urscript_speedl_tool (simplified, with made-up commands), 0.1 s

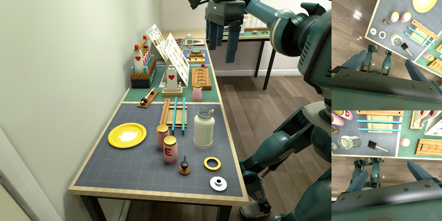R 190 199 838, 0 100 0, -16 0 99, 110. L 141 157 525, 0 100 0, -16 0 99, 110. Base. Camera 1316, -3 54 84, 100 5 0

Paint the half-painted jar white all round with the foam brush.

right: speedl(in_tool([0.000, 0.000, 0.000, 0.00, 0.00, 0.00]), a=5)
right: rq_move(0)
left: speedl(in_tool([0.000, 0.000, 0.000, 0.00, 0.00, 0.00]), a=5)
left: rq_move(0)
set_base([0.019, -0.043, 0.00])
